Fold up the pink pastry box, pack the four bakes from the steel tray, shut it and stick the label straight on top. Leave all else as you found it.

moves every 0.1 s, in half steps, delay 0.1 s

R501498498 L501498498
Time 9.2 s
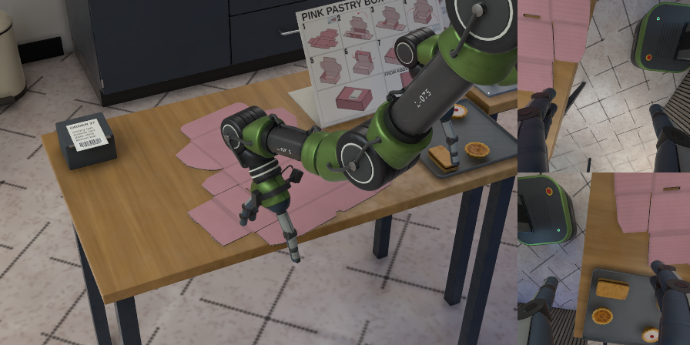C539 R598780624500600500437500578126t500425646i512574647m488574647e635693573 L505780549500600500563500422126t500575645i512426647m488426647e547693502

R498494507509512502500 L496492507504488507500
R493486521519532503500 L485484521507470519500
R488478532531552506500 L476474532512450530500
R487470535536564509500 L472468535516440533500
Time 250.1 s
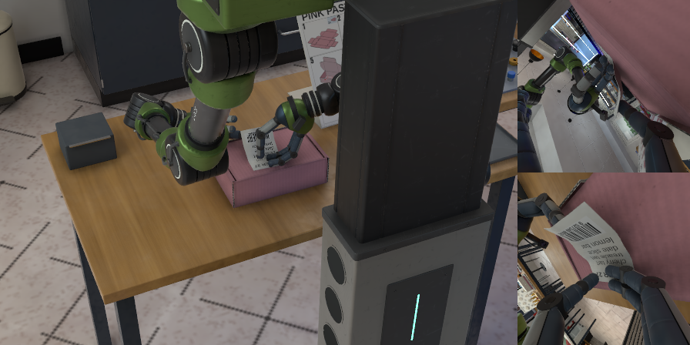C539 R504781618444581482582557503010t500484645i512511645m488513646e594745554 L491774631597504477513571569109t500527649i512401631m488401631e470734557

Ri500509504
Rm500503501
R499498498i500510504
R502488501i500511504
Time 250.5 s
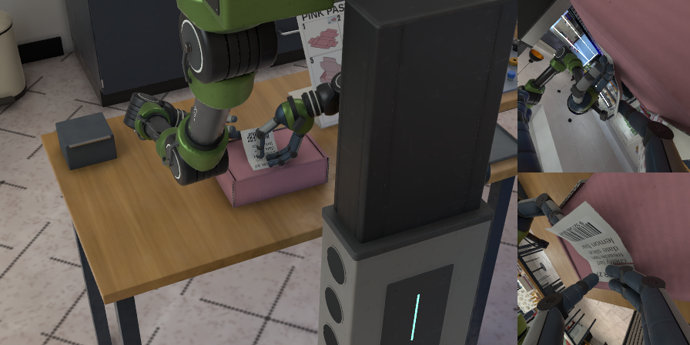C539 R504781618444581482582557503011t500484645i512511645m488514646e594745554 L491774631597504477513571569109t500527649i512401631m488401631e470734557

R503482503
R504478507i500510503m500499500
R495478518
R483482530i500497498
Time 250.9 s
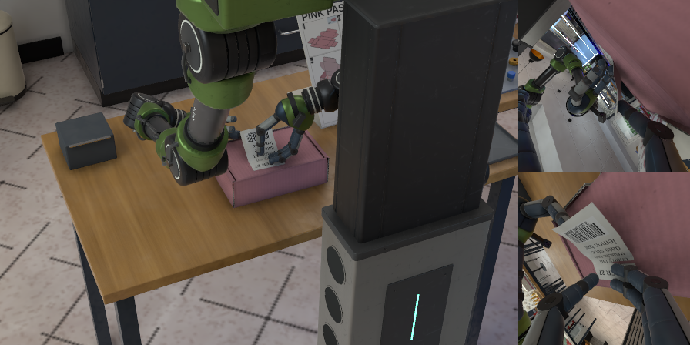C539 R504779618444581481582557503017t500484645i512520649m488516647e593745555 L490774631597504477513571569109t500527649i512401631m488401631e470734557

R474486541i500493497
R472492541
R478496531i500496499
R486502516
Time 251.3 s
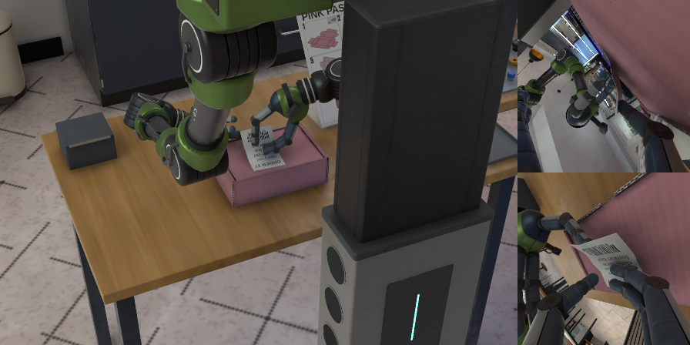C539 R501777625444581481582557502014t500484645i512516647m488514647e590745561 L490774631597504477513571569109t500527649i512401631m488401631e470734557

R493512504
R496518499 L501498498
R495524497
R495526497
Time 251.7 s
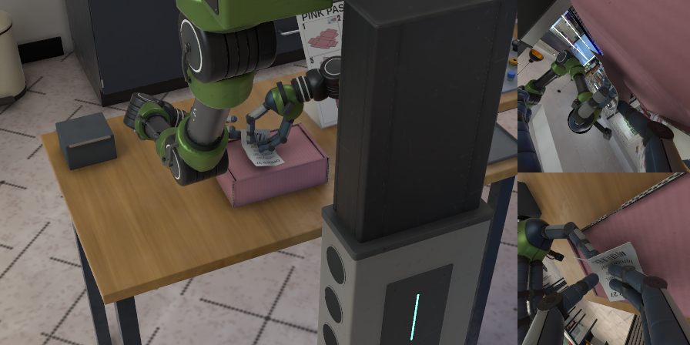C539 R498779627444581481582557502013t500484645i512514647m488514647e588745563 L490774630597504477513571569109t500527649i512401631m488401631e470734557

R497524497
R499520496
R499514496i500506503
Ri500508503
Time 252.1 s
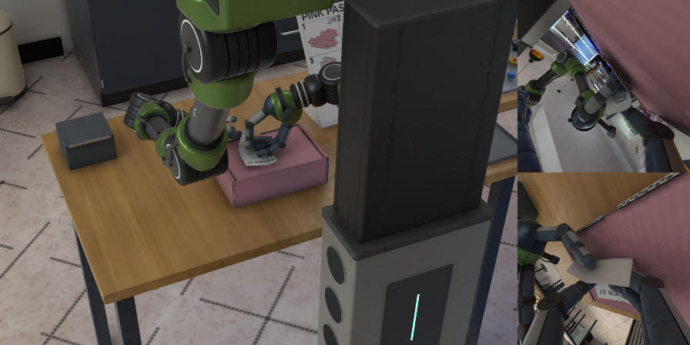C539 R498781627444581481582557503010t500484645i512509644m488513646e588745564 L490774631597504477513571569110t500528650i512401631m488401631e470734557

R499508496498500501500i500510504m500503500
Ri500511504
Rt500501500i500513505
Ri500514505m500503501
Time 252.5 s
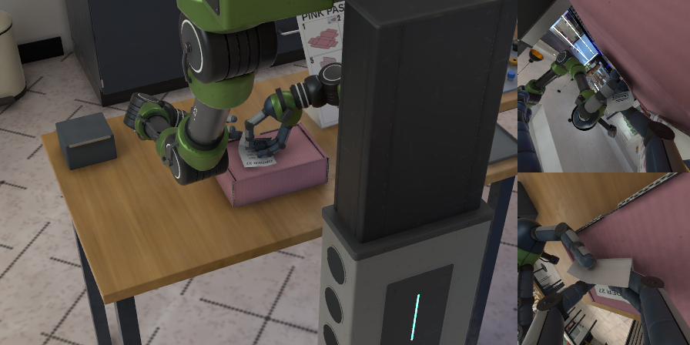C539 R498782627444581481582557503010t500484645i512509644m488513646e588745564 L490774631597504477513571569110t500528650i512401631m488401631e470734557

Ri500515505
Ri500516506m500503502
R503500497i500516506
R505492495t500501500i500517506
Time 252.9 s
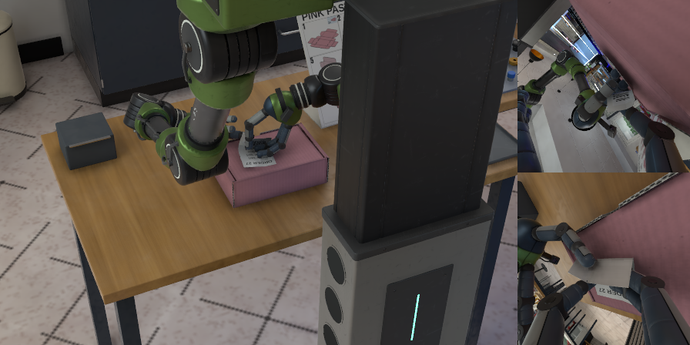C539 R498781627444581481582557503011t500484646i512510645m488514646e588745564 L490774631597504477513571569110t500529650i512401631m488401631e470734557

R508484492i500517505
R510476491m500501500
R518474489502502499500m500499499
R525472485506504500500i500506501m500498499 Lm500499500
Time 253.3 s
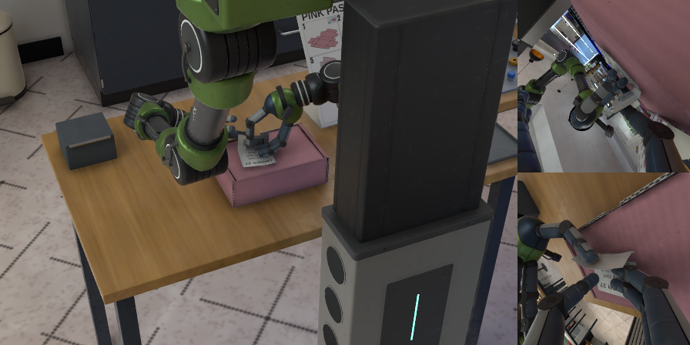C539 R498779626444581481582557502017t500485646i512521649m488516648e589745563 L490774631597504477514571569109t500527649i512401631m488401631e470734557

R537472477513510501500i500494498 Li500499500
R546474471519514501500i500489497
R548476470521514500500i500489497
R542480474521514500500i500493498
